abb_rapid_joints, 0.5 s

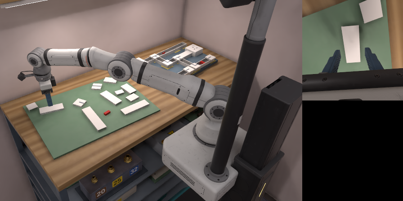R joints -34 71 29 0 81 141, 690 425 949, 0 0 -100, 96 -29 0, 54. Torso joints 533. Base. Camera -367 762 1744, 58 -54 -61, -66 -75 4
MoveAbsJ [-34.0,71.0,28.7,0.1,80.6,141.1], vmax, fine, tool0;
g_MoveTo 54.1;
Set_torso [532.5];
Set_base [0.0,0.0,0.0];

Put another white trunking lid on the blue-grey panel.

MoveAbsJ [-34.0,72.6,32.2,0.1,75.6,141.7], vmax, fine, tool0;
